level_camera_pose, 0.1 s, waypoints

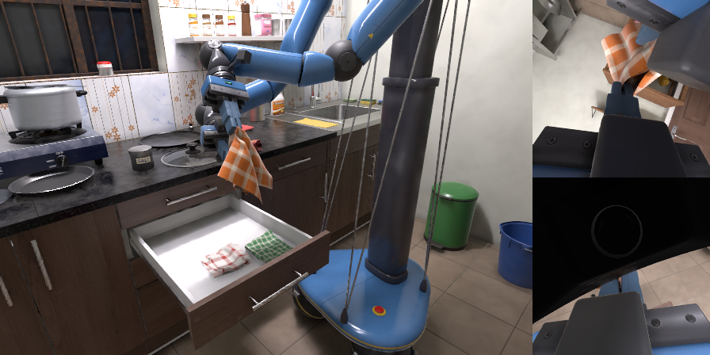R -85 228 686, 37 31 -87, -91 -9 -42, 7. L -75 148 666, 24 63 -74, 82 28 50, 3. Base. Camera 1182, -1 37 93, 100 4 0
R479557422537531413409491458007 L481537416524563426582528550003 B500500500

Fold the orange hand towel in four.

R479552422537533413409491459005 L481532416523564427582528550004
